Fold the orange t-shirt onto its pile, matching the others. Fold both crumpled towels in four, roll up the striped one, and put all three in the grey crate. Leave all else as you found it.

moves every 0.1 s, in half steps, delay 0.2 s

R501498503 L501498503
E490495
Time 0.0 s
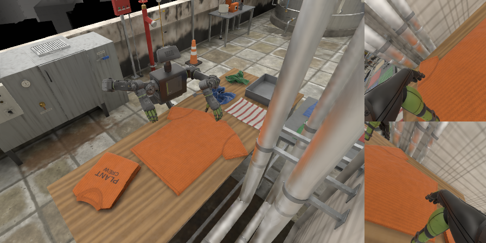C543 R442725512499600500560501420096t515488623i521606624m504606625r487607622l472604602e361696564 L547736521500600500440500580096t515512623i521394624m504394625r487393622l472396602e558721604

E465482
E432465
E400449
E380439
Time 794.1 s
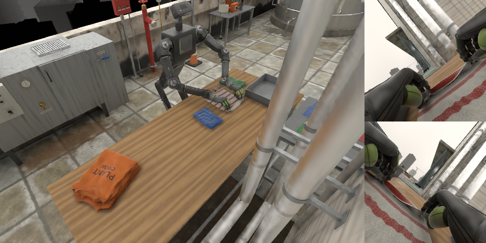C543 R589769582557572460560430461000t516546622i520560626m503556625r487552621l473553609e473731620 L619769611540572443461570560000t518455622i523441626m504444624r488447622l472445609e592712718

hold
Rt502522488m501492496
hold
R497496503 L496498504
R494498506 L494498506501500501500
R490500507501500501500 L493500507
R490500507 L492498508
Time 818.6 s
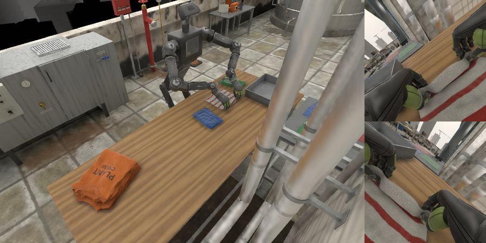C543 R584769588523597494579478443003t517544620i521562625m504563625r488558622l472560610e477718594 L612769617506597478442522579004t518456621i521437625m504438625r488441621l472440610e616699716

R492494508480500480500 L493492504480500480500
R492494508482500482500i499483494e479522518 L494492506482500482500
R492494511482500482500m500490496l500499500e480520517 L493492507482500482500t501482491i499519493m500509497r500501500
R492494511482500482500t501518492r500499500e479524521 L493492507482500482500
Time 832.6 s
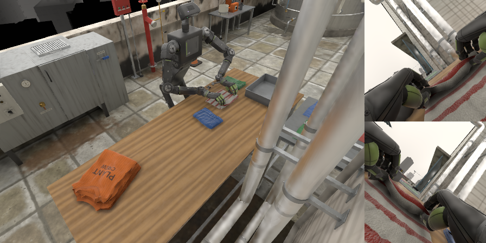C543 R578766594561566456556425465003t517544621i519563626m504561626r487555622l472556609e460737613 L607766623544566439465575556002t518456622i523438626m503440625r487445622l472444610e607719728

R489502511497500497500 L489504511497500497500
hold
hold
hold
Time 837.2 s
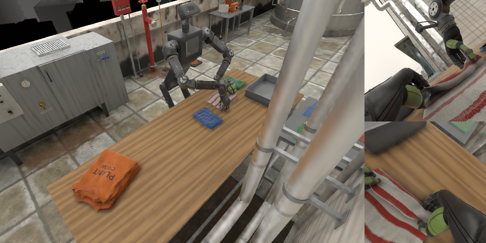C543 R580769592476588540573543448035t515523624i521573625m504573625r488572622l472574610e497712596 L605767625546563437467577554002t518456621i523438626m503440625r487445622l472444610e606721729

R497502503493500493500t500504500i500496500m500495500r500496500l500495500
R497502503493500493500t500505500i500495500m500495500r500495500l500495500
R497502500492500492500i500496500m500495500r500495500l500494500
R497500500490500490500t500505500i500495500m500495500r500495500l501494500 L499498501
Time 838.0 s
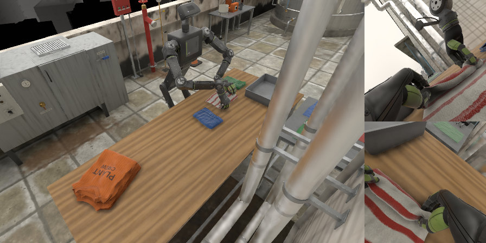C543 R580770592485594532577531444014t515532625i521562625m504561625r488559622l473560610e491714595 L604767625546563437467577554002t518456621i523438626m503440625r487445622l472444610e606721729

R500496500503500503500t500506500i500494500m500495500r500495500l500494499
R499496501t500507499i500494499m500494499r500495500l500494500
Rt500509499i500493499m500493499r500494500l500495500
Rt500505499i499493499m500493499r500494500
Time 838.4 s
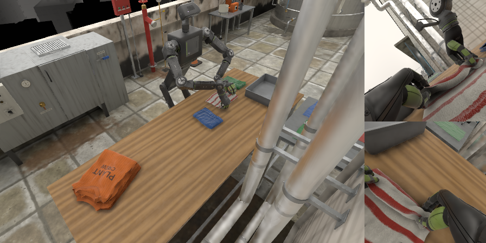C543 R580770592483593533576534445009t515534626i522558626m504557626r488554622l472554609e492714595 L604767625546563437467577554002t518456621i523438626m503440625r487445622l472444610e606721729

Ri499493499m500493499
Rt500505498i499492498m500498498
Ri500492498
Rt501518495i499493497m500494497
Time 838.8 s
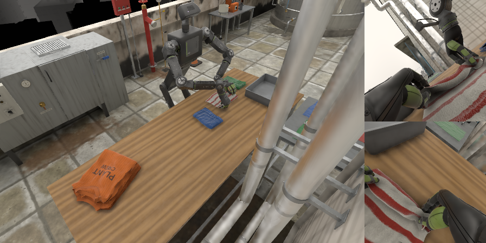C543 R580770592483593533576534445007t515532626i521554626m504554627r487548622l472550609e492714595 L604767625546563437467577554002t518456621i523438626m503440625r487445622l472444610e606721729

Rt503530490i499488495m500491497
R501496499499500499500t505540483i498482492m501488495 L503498497
R504492496496500496500 L507498493501500501500
R507488493494500494500 L511500489
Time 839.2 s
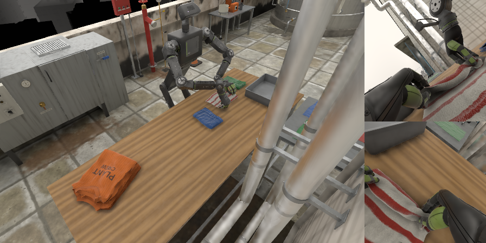C543 R580770592483593533576533445005t515534626i522553626m503553626r487548622l472550609e492714595 L604767625546563437467577554002t518456621i523438626m503440625r487445622l472444610e606721729

R508490489494500494500t505538482i498481491 L513500487503500503500
R510492487496500496500 L514498486
R511496489497500497500 L514498486503500503500e506490483
R513496487m500487494 L514500486
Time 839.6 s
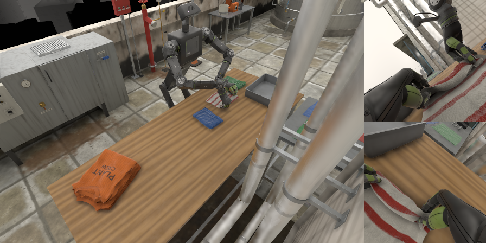C543 R582768589487595529578528444004t515534626i523553626m505554627r487549623l472550609e493713595 L608767622545565439465576555002t518456622i523438626m503440625r487445622l472444610e606720728

R513498487 L513498484503500500500
R513498487i495482492 L513498484501500501500
R511496489 L514498486501500501500
R511496489 L514498486503500503500
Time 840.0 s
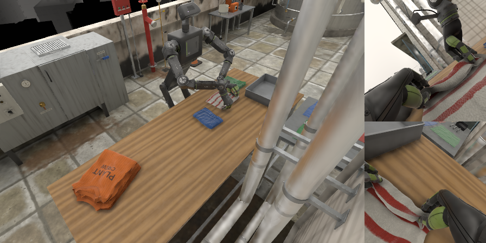C543 R586768586487595529578528444004t516534626i524553626m503554627r487549623l472550609e496712596 L611767618543567440464574557002t518456622i523438626m503440625r487445622l472444610e607719725

R511498489 L514496486
R510498490 L511496489
R507496493 L507498493500500500500
hold
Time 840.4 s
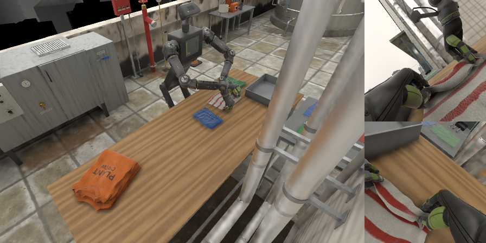C543 R588768584487595529578528444004t516534626i525553626m503554627r487549623l472550609e500711596 L614768615543568441463573558002t518456622i523438626m503440625r487445622l472444610e607718723

R499498499
hold
hold
Lt501479490r500501500
Lt500488495i497514495m501505498r500498500l500497500
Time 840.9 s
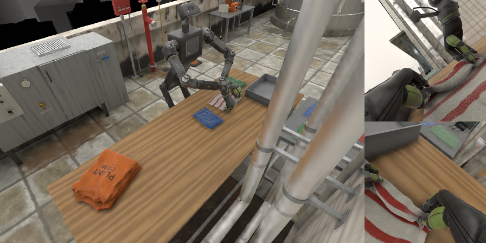C543 R589768583487595529578527444004t516534626i525553626m503554627r487549623l472550609e500711597 L615768615542569441463573558002t518456622i523438626m503440625r487445622l472444610e607718722

Lt498503500i498504497m501500499r500493500l500494500
Lt497513503i499498499m500496500r500492499l499491500
Lt497514503i500497500m500496500r500492500l500492500
Lt498512502i500496500r500496500
Lt499505500i500498500
Lt500500499
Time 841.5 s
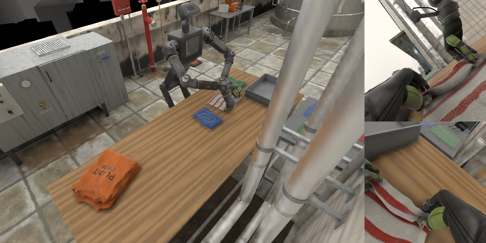C543 R589768583487595529578527444004t516534626i525553626m503554627r487549623l472550609e500711597 L615768615542569441463573558018t515469625i521436626m504436625r487436622l472434610e607718722

L499496501503500503500t500498500
L499492501511500511500i500501500
L500488500520500520500e521468496
L500486500523500523500
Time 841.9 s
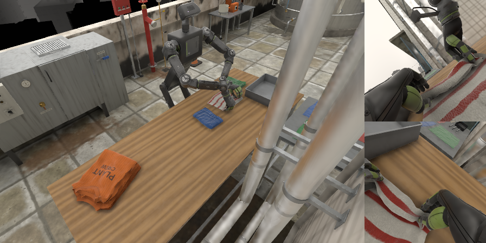C543 R589768583487595529578527444004t516534626i525553626m503554627r487549623l472550609e500711597 L615768615541571442461571559021t515471624i521435625m504435625r487435622l473433610e608717723

L500486500524500521500t500504500i500496500m500496500r500495500l500495500
L500486497525500523500
L503486497524500524500t500506500i500494500m500495500r500494500l500494500
L504488496523500523500t501505500i500495500m500496500r500496500l500496499
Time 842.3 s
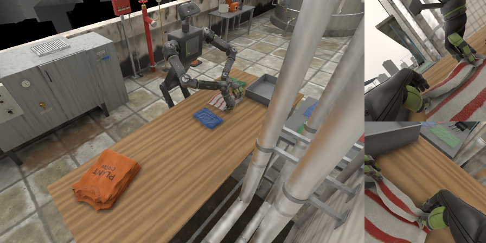C543 R589768583487595529578527444004t516534626i525553626m503554627r487549623l472550609e500711597 L615766615528585456451552570024t514473625i521434625m504433625r487433622l473431610e613709721

L506490494523500523500t501506500i500495500m500495500r500495500l500495499e517450472
L507492493524502524500i500496500m500496500
L508494492524500524500t500504500i500496500m500496500r500496500l500496500
L510498490524500524500
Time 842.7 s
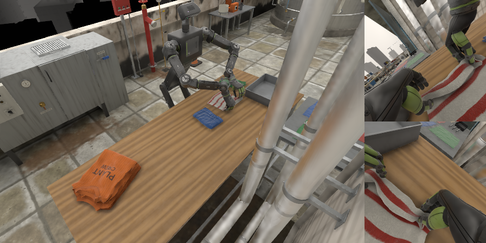C543 R589768583487595529578527444004t516534626i525553626m503554627r487549623l472550609e500711597 L615764614512595471444530577037t515479625i521427625m504427625r487426622l473424609e617699716

L510502490524500524500t500503500i500497500m500497500r500497500l500497500
L510504490523500523500
L508504492524500521500t500503500i500498500m500498500r500498500l500498500
L506504494524500524500
